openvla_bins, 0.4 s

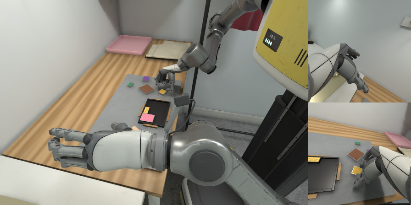R 46 -65 865, -19 88 44, -78 -41 48, 19, tips 16 26 122, 17 75 124, 7 47 80, -11 43 72. L -134 56 360, -66 -12 74, 75 -13 65, 104, tips 9 10 133, 25 -112 135, 7 -113 135, -11 -113 131. Base. Camera 555, -1 -75 -66

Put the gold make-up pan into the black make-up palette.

125 136 130 128 128 128 45 128 128 128 128 128 128 128 128 128 128 128 128 128 128 128 128 128 128 255 128 128 128 128 128 128 128 128 128 128 128 128 128 128 128
